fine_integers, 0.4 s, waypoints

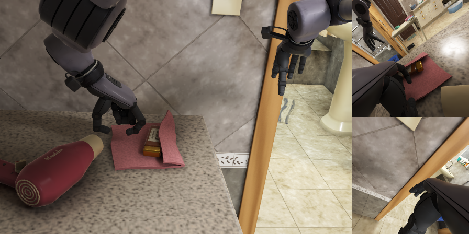R 620 57 106, 0 0 -100, 100 0 0, 96, tips 15 -12 123, 26 105 124, 5 106 125, -16 106 122, -40 102 103. L 374 415 29, 0 0 -100, -33 94 0, 19, tips 14 -23 109, 23 -71 109, 5 -43 74, -11 -40 66, -27 -37 59. Camera -462 206 506, 89 9 -44, 14 -99 8
62029,5689,10634,22211,22213,1,9600,1500,-1203,12307,2592,10541,12444,500,10632,12533,-1610,10617,12175,-3972,10201,10319,37428,41494,2873,-5263,30931,33,1909,1377,-2281,10882,2305,-7051,10939,500,-4329,7420,-1134,-4038,6559,-2699,-3734,5933

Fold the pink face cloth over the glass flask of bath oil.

62025,5676,10633,22216,22209,2,9600,1499,-1201,12307,2592,10539,12445,500,10631,12533,-1610,10615,12175,-3972,10200,10320,35546,39121,3031,-5231,30838,-1014,1132,1504,-2680,10839,2231,-6345,10939,500,-4351,7373,-1153,-4036,6570,-2726,-3722,5897
